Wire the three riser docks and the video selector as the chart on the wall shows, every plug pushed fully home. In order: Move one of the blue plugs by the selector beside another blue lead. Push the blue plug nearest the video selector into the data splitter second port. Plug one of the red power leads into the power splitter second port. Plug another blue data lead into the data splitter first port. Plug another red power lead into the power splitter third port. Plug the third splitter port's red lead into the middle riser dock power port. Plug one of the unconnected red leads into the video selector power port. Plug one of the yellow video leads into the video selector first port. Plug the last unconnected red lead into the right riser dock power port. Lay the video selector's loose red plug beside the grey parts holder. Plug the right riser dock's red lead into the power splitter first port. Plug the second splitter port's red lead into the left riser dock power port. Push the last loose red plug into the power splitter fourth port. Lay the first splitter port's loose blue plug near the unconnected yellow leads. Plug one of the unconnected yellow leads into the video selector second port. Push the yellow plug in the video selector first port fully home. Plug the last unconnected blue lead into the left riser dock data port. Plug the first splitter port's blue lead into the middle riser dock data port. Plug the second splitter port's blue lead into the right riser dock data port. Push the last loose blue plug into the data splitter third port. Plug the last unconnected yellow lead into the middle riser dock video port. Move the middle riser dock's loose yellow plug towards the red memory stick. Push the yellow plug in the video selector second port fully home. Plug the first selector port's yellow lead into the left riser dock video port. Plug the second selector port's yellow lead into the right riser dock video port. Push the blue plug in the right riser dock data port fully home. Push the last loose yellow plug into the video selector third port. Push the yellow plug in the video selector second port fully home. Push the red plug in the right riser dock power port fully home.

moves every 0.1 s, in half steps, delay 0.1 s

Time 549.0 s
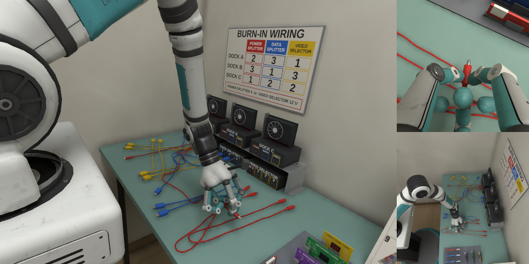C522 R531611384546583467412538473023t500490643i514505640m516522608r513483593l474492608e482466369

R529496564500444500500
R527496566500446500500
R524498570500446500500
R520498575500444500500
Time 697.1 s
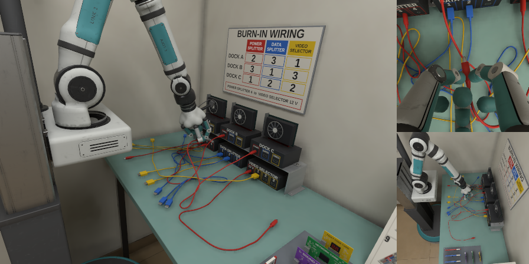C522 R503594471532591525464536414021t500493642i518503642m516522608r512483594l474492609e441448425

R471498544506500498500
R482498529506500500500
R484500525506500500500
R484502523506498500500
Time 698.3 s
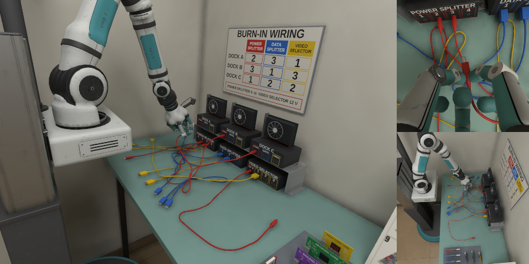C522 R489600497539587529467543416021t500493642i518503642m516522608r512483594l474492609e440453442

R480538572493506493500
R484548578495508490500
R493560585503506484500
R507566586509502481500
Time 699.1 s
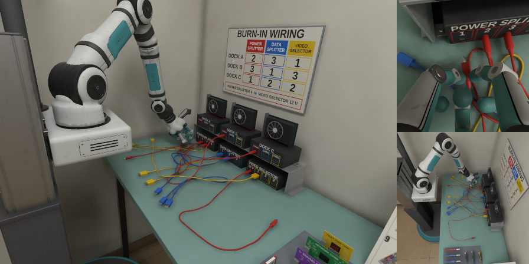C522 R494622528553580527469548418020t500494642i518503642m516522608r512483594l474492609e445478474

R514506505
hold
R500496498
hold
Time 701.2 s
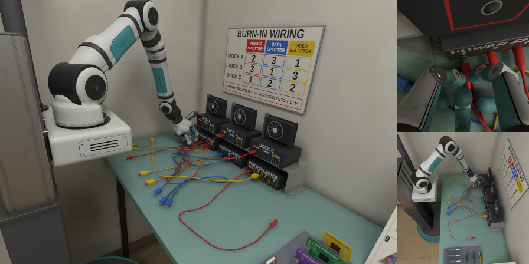C522 R499625532550584523463544418019t500495641i517504641m516522608r512483594l474492609e449481475

R504488502502500498500
hold
R504494500502500498500
hold
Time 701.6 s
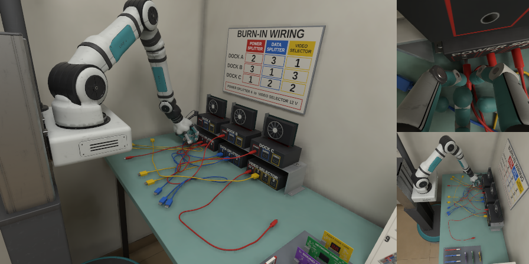C522 R499624532550583523463545419019t500496640i518505641m516522608r512483594l474492609e449481474

hold
hold
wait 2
R500498498
R498498496
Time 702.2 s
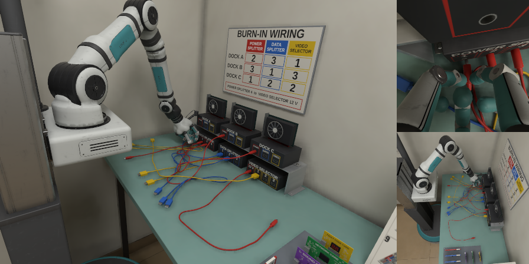C522 R500624532550583523463545419019t500496640i518506641m516522608r512483594l474492609e449481474

R494498494
R493496493
R496496494
R498498496
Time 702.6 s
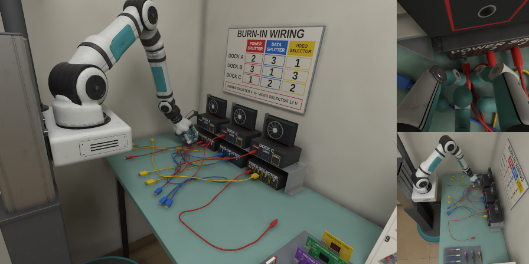C522 R499623531551583524463545419020t500495641i518505641m516522608r512483594l474492609e448480474

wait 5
R500498496
hold
hold
hold
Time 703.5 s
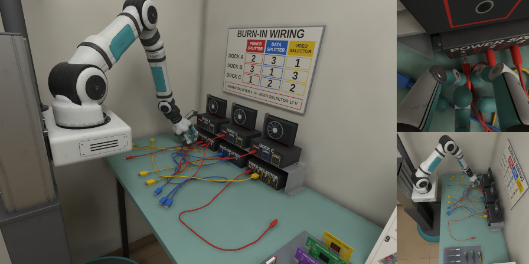C522 R498624531551583523463545419020t500495641i518505641m516522608r512483594l474492609e448480474

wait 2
R500494498498494502500
R502492500496490504500
R504494502498492504500
R506498502
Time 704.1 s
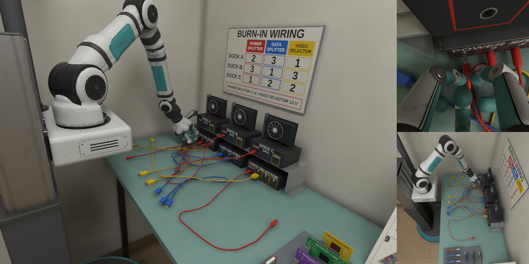C522 R499623531548584524466543416020t500495641i518505641m516522608r512483594l474492609e449479473

R506498502
R504498502
R504496502
R506496502502500498500
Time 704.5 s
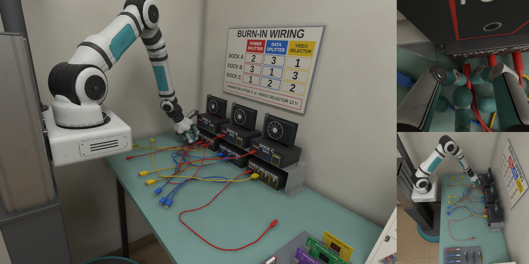C522 R499623532547585525467543416019t500495641i517505641m516522608r512483594l474492609e450480473

hold
hold
R504496502504502494500
R506496504507500489500
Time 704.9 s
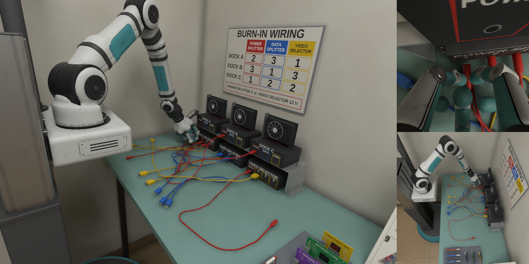C522 R500623532548584525467544416019t500496640i518505641m516522608r512483594l474492609e449480474

R506498506507500489500
R506498506507500489500
R506496506509500489500
R508496505509500489500
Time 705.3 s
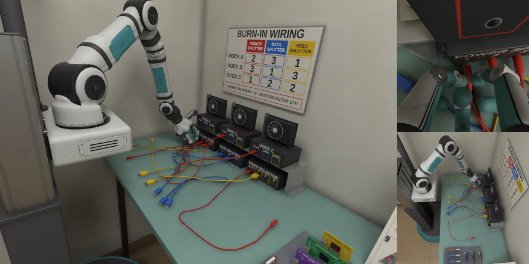C522 R500623533554579529470550419018t500497639i517507640m516522608r512483594l474492609e449481475

R508496505509500489500
R508496505507500489500
R504494502506500494500
R502494498
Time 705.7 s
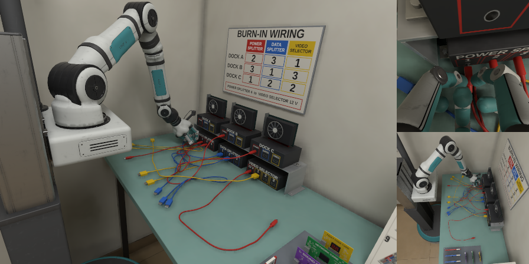C522 R501623533559574532474555421018t500498639i517508639m516522608r512483594l474492609e448483476

R502496498502500498500
R502496498
hold
hold
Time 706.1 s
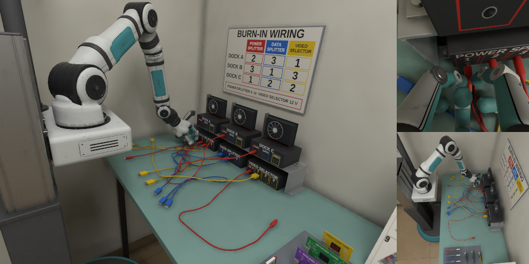C522 R500623533559574533474556421018t500497639i518508640m516522608r512483594l474492609e448483476

Rt500490507i501496499
Rt500481507i507496500
Rt500485503i505492500
Rt500486501i505491500
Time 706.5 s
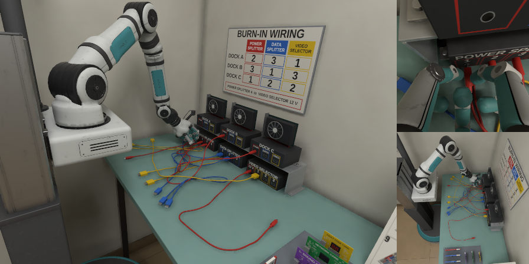C522 R501623533560573533474556422028t500482645i522503640m516522608r512483594l474492609e448483476

Rt500489502i507493500
Rt500497502i512492504
Rt500503500i511494505
Rt500508498i507496504
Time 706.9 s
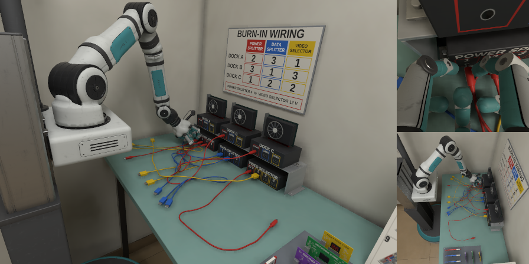C522 R501623533560573533474556422031t500477646i532493643m516522608r512483594l474492609e448483476

Rt500508496
Rt500502500i501498502
Rt500497502i501497503
Rt500495503i500497503
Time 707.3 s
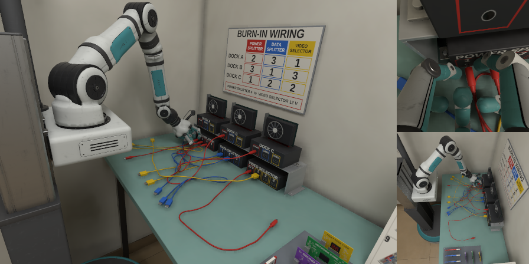C522 R501623533560573533474556422028t500482645i533492645m516522608r512483594l474492609e448483476

R500496498i501496503
R493488493500502502500i503495502
R485476485503508508500i504495501
R484470481505518518500i503498499
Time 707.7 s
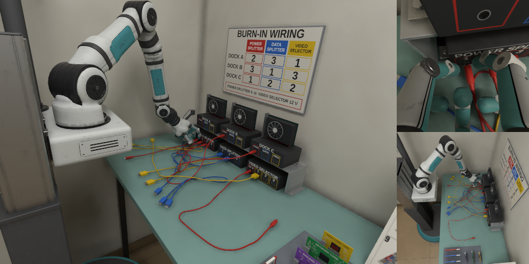C522 R499620532559574532471556423030t500479646i535488647m516522608r512483594l474492609e447480475

R488470479508526527500t500501500i500501499
R490472481511530531500t500502499i498502499
R493474483512530529500
R497478484512528527500i498501500
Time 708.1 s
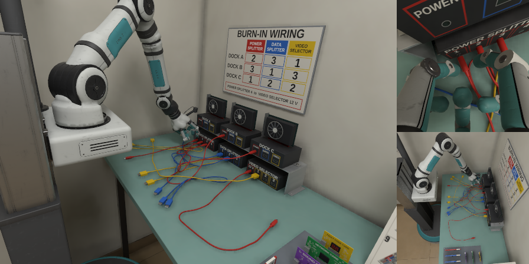C522 R496615528548583527444553437029t500481645i534489646m516522608r512483594l474492609e446472468

R497480484512524523500t500501500
R497484486511516517500
R497490490509510511500
R500494494504506506500
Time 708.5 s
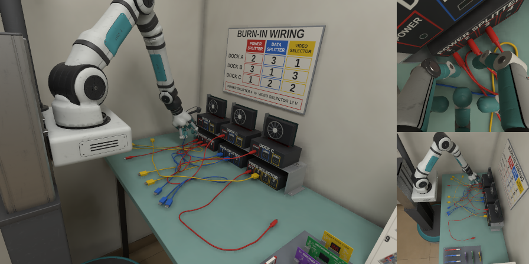C522 R496612526540587528429549449028t500482645i533490646m516522608r512483594l474492609e447468463

hold
hold
Rt500506502i495501491r494509507
Rt500514503i492502466r481527515
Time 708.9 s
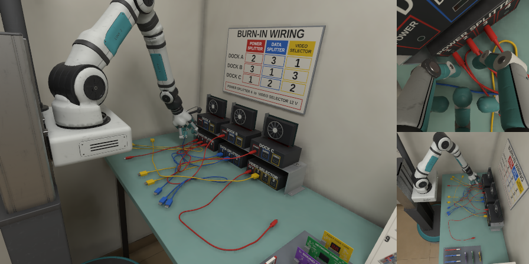C522 R496612526540587528428549450026t500483646i531490644m516522608r511485595l474492609e447468463

Rt500515501i493502465r474536514
Ri500500475r480527508
Rt500505498r488516503
Rt500504499r495506500
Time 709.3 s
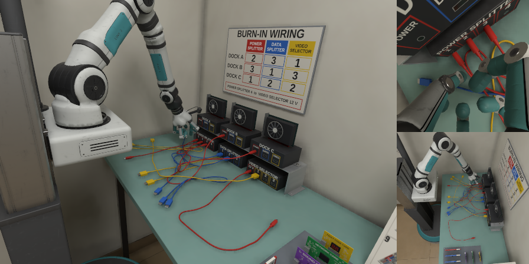C522 R496612526540587528428549450019t500497647i525492609m516522608r487518608l474492609e447468463

Rr497504500
Rr499502500
hold
Rt500505495i494502502l507502502
Rt500516486
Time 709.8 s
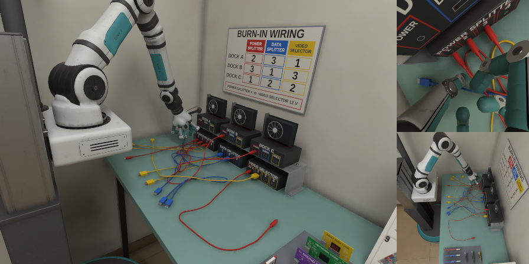C522 R496612526540587528428549450020t500501647i525492609m516522608r484522608l474492609e447468463

Rt500516485i493502502l507502502
Rt500515482i493502502l507502502
Rt500510484i493502502l507502502
Rt500508484i493502501l507502501
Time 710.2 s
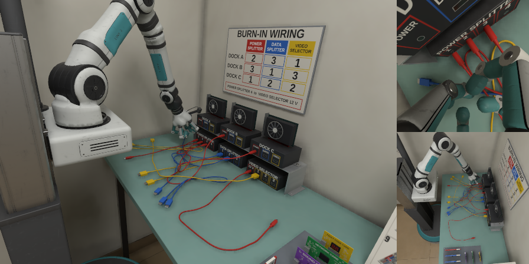C522 R496612526540587528428549450033t500520627i517494612m516522608r484522608l483494612e447468463

Rt500505484i493502501l507502501
Rt500504484i493502501l507502501
Rt500502486i493502501l507502501
Rt500501491i493502501l507502501
